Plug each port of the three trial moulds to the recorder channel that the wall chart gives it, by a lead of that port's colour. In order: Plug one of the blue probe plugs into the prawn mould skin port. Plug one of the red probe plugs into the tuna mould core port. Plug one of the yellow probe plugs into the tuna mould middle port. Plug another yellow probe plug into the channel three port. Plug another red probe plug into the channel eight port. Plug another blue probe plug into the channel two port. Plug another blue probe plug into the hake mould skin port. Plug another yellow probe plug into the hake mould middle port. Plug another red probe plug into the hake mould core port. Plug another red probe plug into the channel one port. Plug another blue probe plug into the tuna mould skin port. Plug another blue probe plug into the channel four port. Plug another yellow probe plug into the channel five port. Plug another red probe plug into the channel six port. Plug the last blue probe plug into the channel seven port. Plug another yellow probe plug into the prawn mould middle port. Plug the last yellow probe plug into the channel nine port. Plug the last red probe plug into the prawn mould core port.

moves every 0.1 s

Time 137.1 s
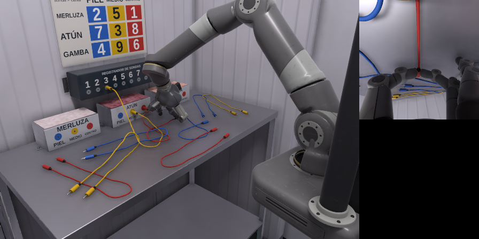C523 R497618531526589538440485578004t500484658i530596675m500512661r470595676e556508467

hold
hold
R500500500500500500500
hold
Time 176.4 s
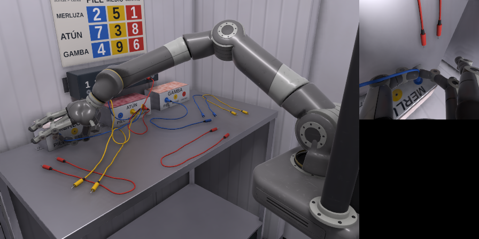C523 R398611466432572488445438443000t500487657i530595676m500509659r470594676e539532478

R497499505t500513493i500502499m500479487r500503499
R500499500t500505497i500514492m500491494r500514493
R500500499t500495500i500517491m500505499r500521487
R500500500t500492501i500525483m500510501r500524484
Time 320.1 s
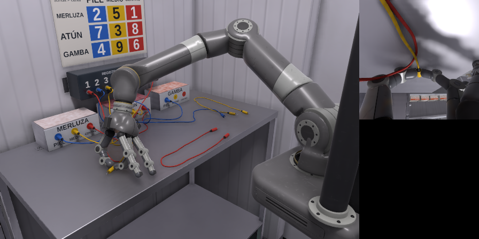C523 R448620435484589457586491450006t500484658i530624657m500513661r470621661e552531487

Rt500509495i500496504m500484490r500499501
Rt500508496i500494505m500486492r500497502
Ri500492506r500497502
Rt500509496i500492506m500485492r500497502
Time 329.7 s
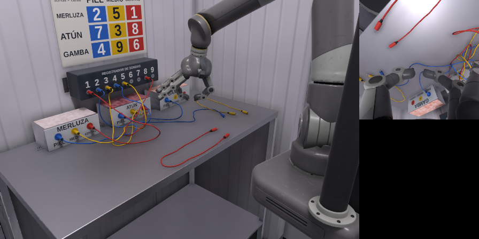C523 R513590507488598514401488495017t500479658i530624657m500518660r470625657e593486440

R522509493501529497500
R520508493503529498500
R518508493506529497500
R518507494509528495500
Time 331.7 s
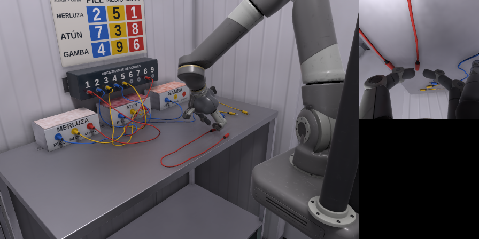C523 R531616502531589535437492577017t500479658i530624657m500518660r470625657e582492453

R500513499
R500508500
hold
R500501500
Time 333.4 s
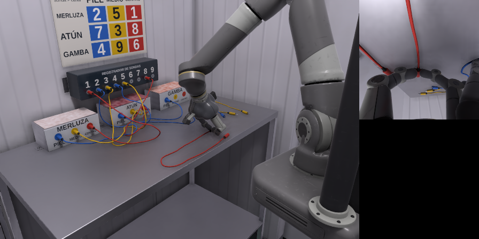C523 R531620501530589535437491577005t500484658i530624658m500511661r470619662e581493455

Rt500505497i500493506m500491495r500495504
Ri500494505r500495504
Rt500506497m500490494r500495503
R501500500
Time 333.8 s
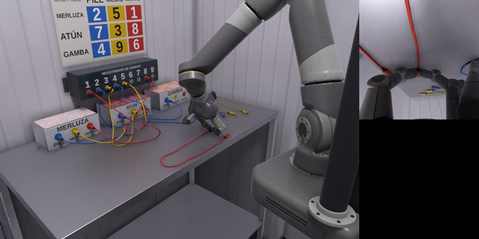C523 R531620502529589535437490577005t500484658i530622659m500511661r470614666e581493455

R501499500t500507496i500493505m500488493r500497502
R501497499
R500491499t500508496i500492506m500487493r500497502
R499484499i500492506m500486492r500497502
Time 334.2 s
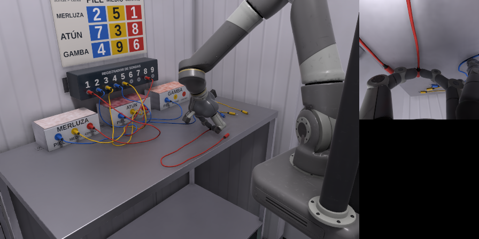C523 R531617501530589535437491577004t500484658i530615664m500511661r470610668e582492453

R498477499499499500500t500509495i500493505m500485491r500497502
R496470499498497501500i500492505r500494504e510490477
R493463500496490504500t500510494i500492505m500484490r500492505e514487465
R490461502493483507500i500492505m500483489
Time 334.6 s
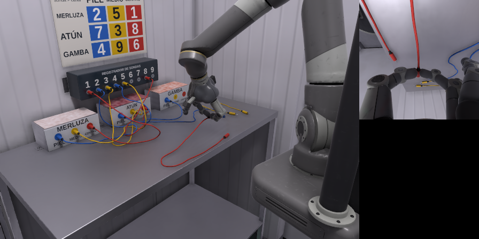C523 R528603501522591534429491570004t500484658i530606670m500511661r470604672e586487442

R489470504490479509500t500511494i500494504m500482489
R488483506489476509500i500497502r500499500
R487491509490474507500t500512493m500481488
R486492508491472506500
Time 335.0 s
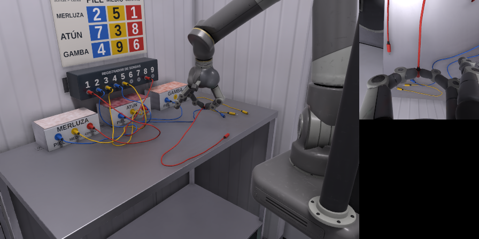C523 R523596503504597525411492545004t500484658i530602673m500511661r470601673e589484430

R485493508492471504500t500513492m500480487
R484493508494471502500
R482493509497471503500i500499500m500479486r500499501e514506526
R480492509500471505500t500514491m500478485r500498501e516506524
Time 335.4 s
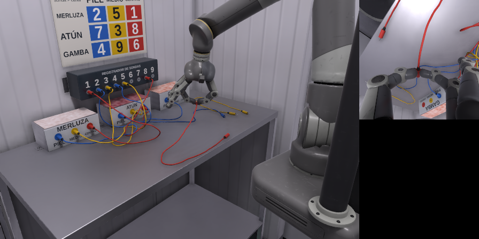C523 R514592506489598514401489497004t500484658i530601673m500511661r470601673e594486439

R477490511501472510500i500498501m500477485
R473489513500475516500t500515491i500497501m500477484r500497501
R471488514499481522500
R470487515497486526500t500516490i500497501m500475483r500498501e537523538
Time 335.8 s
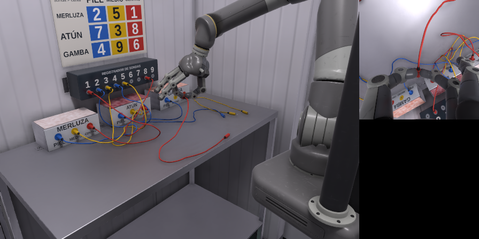C523 R501587511461592505413465465004t500484658i530598675m500511661r470598674e605491453

R470486515495488528500i500498501m500475482r500498501e533527540
R469487516493490529500e529532543
R468489517491492529500t500516489i500498501r500497501e525539549
R467490518489492528500e518547554
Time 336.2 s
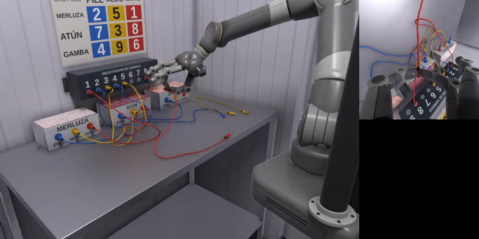C523 R487581517428568486441430460004t500484658i530596675m500511661r470596675e616505472

R462492523489492527500e503553556
R457495528489493525500e487556554
R458500530491495518500e475549545
R464505529494497510500
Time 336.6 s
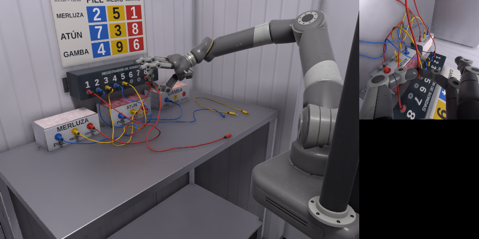C523 R469578528414541470469411468004t500484658i530596676m500511661r470595676e610526494

R473506523
R482505518
R490502510500501501500
R494501504t500514491i500498501m500478485r500499501
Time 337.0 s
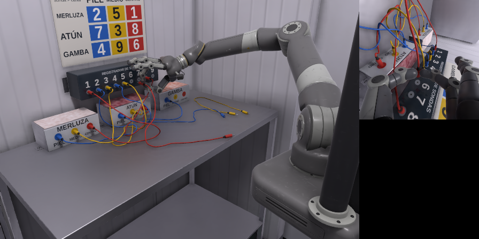C523 R462580535413538468471409469004t500484658i530596676m500511661r470594676e601535500

R496500502t500512493i500497501m500481488
Rt500508495i500496502m500486492r500497502
R499501500i500498501m500487492r500499501
Ri500501500
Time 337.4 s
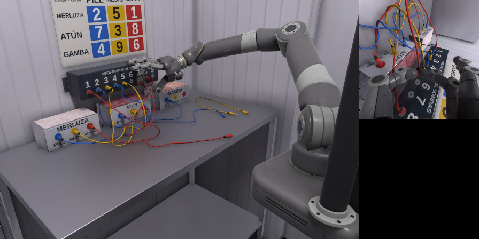C523 R461580535413538469471409469004t500484658i530592677m500511661r470593677e600535500

Rr500501499
hold
hold
R496500503
R491500508499499499500
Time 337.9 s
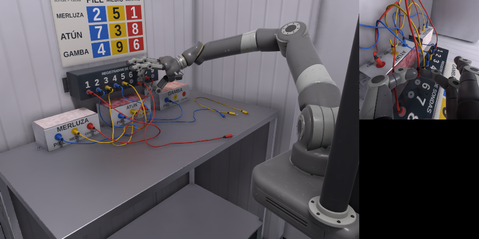C523 R460580536413538469471409469004t500484658i530594677m500511661r470594676e599535501

R489501510498498498500
R489501510499498498500
R491499508
R494500506500500500500
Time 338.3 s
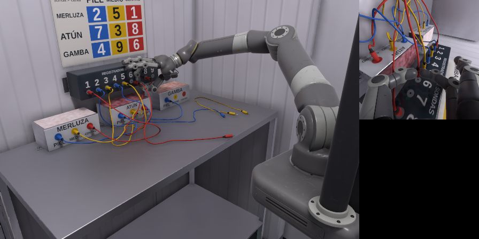C523 R455580539415540466470410470004t500484658i530594677m500511661r470594676e591538502

R497500504
R497500504
R496500503
R496500503
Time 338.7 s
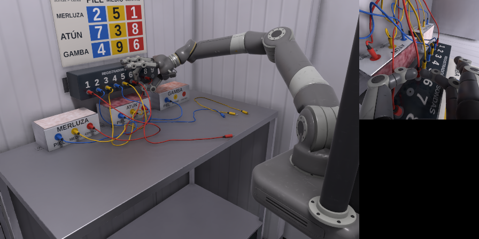C523 R454580541415539466470409470004t500484658i530594677m500511661r470594676e589540503

Rt500510494m500484490r500501500
Rt500512493m500482488
Rt500513492m500479486
Rt500515491m500477485
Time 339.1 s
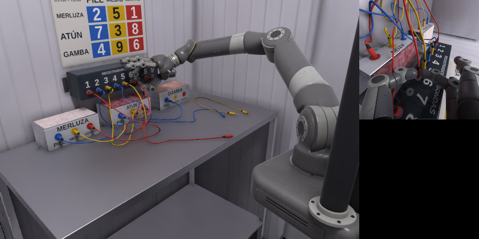C523 R454580541415540466470409470004t500484658i530594677m500511661r470595676e588540503

Rt500517490m500474482
R497500504
R495500506t500517489
R494501506m500473481
R495500506
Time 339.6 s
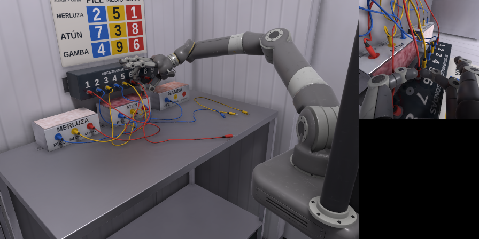C523 R453580542415539466470409470004t500484659i530594677m500511661r470595676e587541503

R494500507
R493501508
R493501508
R494501507
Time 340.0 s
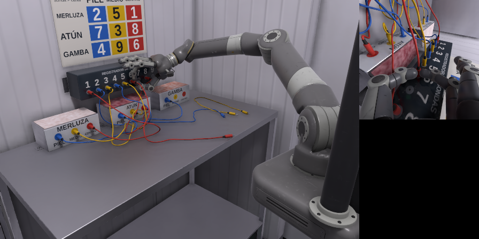C523 R452580543414539466470409471004t500484659i530594677m500511661r470595676e585541503

hold
R495501505
hold
hold
R498500502t500516490i500502499m500475483r500501499
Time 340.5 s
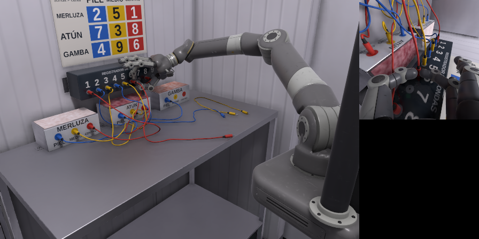C523 R451580544414539467470409471004t500484659i530594677m500511661r470595676e585541503

R500500500t500510493i500512494m500485489r500512494
R501500500t500500498i500524485m500500496r500523487
Rt500495500i500522486m500507499r500521487
Rt500494500i500516489m500508500r500516489
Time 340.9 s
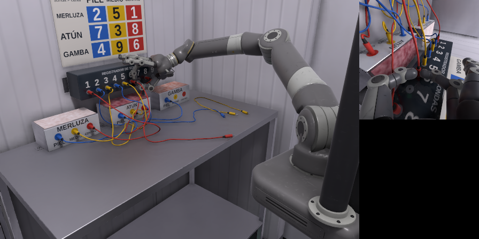C523 R452580544414539467470409471006t500483658i530613665m500512659r470614666e586541503

R501500499500498500500t500494500i500510493m500508501r500510491
R511499493i500507494m500503500r500507494
R524497484i500504497m500501500
R535493472
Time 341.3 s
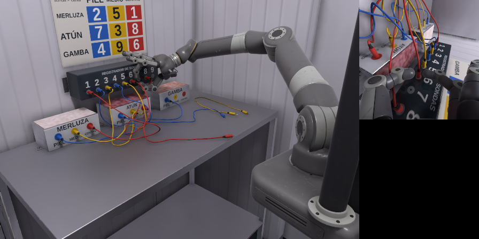C523 R455580542414539466470409470018t500478658i530623658m500519660r470623658e592538502

R541490464501500499500t500501500i500504496
R543484467503503495500i500503497
R543481475505508490500
R541491487506513484500t500501500i500503497e523447450
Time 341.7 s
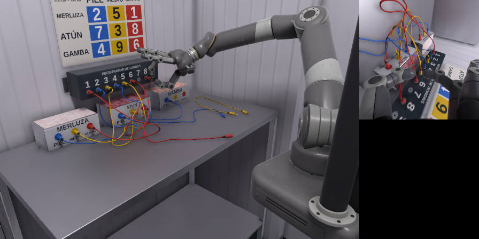C523 R476574528415547475462413469017t500479658i530622659m500519660r470624657e612520488

R539503497507516480500e512454451
R534509503506517479500e500460455
R531510504505516479500e488464458
R530511504503516479500e474464456
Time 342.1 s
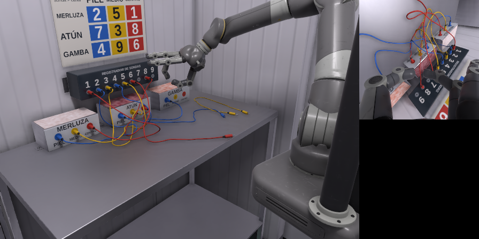C523 R491577529430571500431432474017t500479658i530622659m500519660r470624657e614502469

R531511505502517478500e463467455
R531510505501518477500
R533511505499519476500
R534510507497520477500
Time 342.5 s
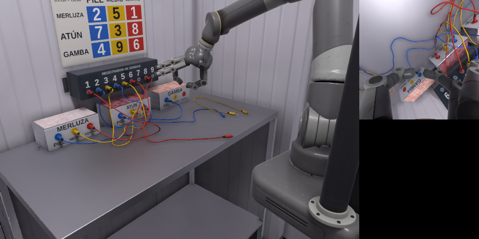C523 R506583532459590517409459495017t500479658i530622659m500519660r470624657e599491452

R534510508495522478500
R531510507494524481500
R526509505495527486500
R521508504496529490500
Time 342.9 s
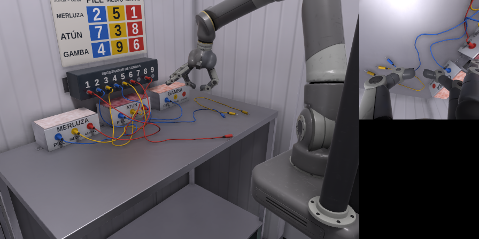C523 R520587535490598518406484532017t500479658i530622659m500519660r470624657e590491452

R517506504497530494500
R514506504498530497500
R513505503499530498500
R512504502500530499500
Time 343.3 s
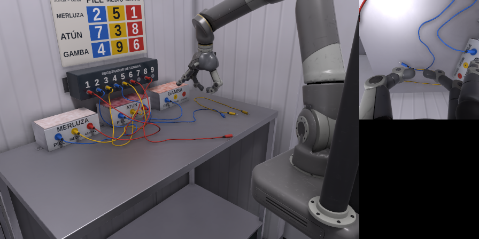C523 R527590537502599516426491566017t500479658i530622659m500519660r470624657e586492454

R511504502500530500500
R511504502500530500500e497503507
R511504503500530499500e497504508
R511504503500530498500e495504508
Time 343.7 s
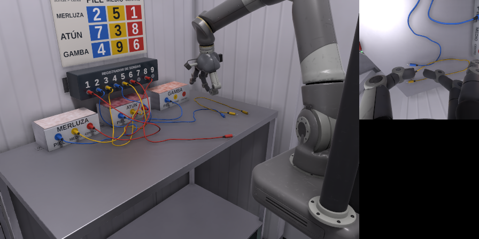C523 R533592538510599513469491595017t500479658i530622659m500519660r470624657e585493457

R510504502500529497500
R510504502500529496500
R511505503500530495500
R510505503500529494500
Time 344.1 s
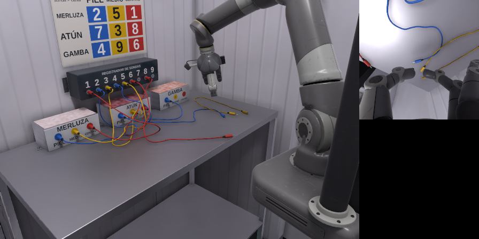C523 R537594539520598506514491599017t500479658i530622659m500519660r470624657e581496461

R510504503499529493500
R510504504497529492500
R510505504496528492500
R510506504495528492500
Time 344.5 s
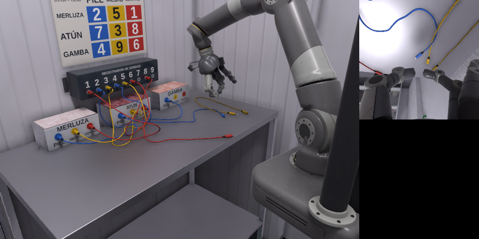C523 R542596540530595491555490583017t500479658i530622659m500519660r470624657e575502469

R511507503494528492500
R511511504494527493500e494524527
R510517504494524494500
R507522503495518496500
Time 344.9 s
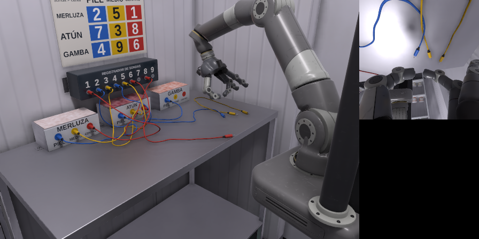C523 R547600542532590470583489555017t500479658i530622659m500519660r470624657e572512480

R502525502497509499500
R500521501499502500500
R501511499
R501504498
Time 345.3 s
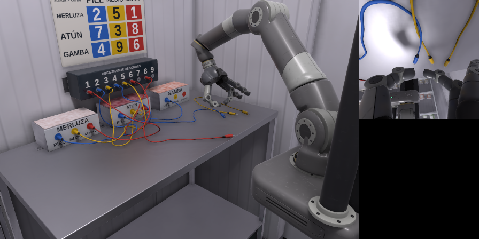C523 R547609542531588465587489548017t500479658i530622659m500519660r470624657e571516484

hold
hold
hold
R499510499
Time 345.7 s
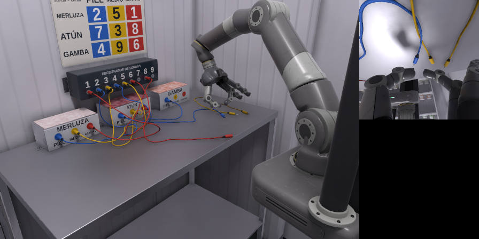C523 R547609542531589465587489549017t500479658i530622659m500519660r470624657e571516484

R499521499500499500500
R499524500
R500519500
R500513499
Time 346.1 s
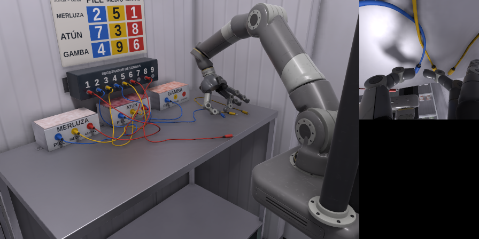C523 R547617542532588465586489549017t500479658i530622659m500519660r470624657e570519486

R500508500
hold
hold
Rt500503501i500502498m500496500
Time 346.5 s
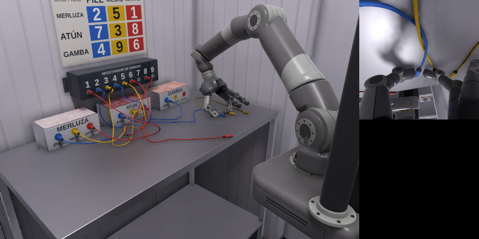C523 R547620541531589466586489549016t500480657i530622659m500519660r470624657e570519486

Rt500504501m500495500
Rm500495500
Rt500504500i500503497m500495500
Rt500503500m500495500
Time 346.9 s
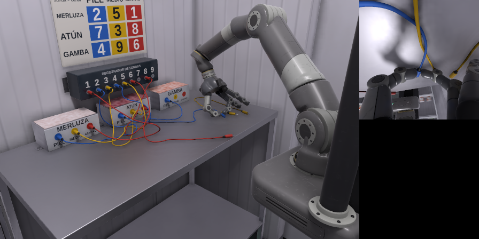C523 R547620541531589466586489549006t500484658i530621660m500513660r470624657e570519486

Rt500500501m500499500
Rt500501498i500502498m500496497r500498502
Rt500501498i500501499r500496504
Rt500503498i500501499m500495497r500494505
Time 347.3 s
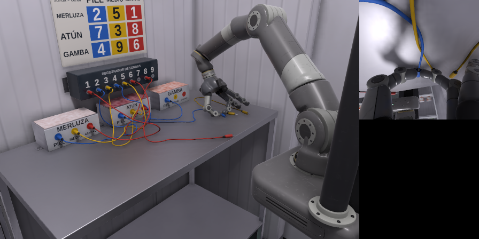C523 R547620541531589466586489549005t500484657i530620662m500512659r470622659e570519486

Ri500501499m500495498r500496503
Rt500504499i500499500m500494498r500497502
Ri500498501r500494504
Rt500505498i500498501m500493497r500492506
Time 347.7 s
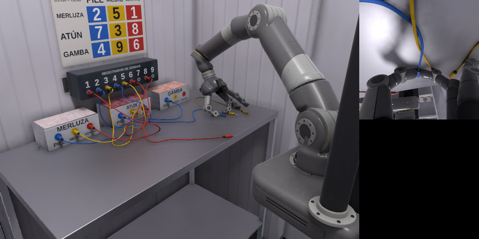C523 R547620542531589466586489549005t500484658i530616665m500512660r470617663e570519486

Ri500499501m500492496r500492506
R500500499t500506497m500491496r500493505
R500499499m500490495
R500497500t500507496m500489494r500498501
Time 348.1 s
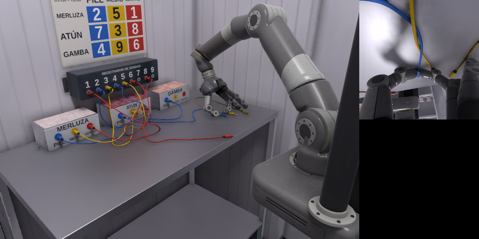C523 R547619541532589466586488549005t500484658i530615665m500512660r470608669e570519486

R500491501t500508496m500488493r500498501
R499485501i500498501m500487493r500497502
R499478501500499500500i500496503m500488493r500494503e503494496
R498472502501496501500i500496503r500493504
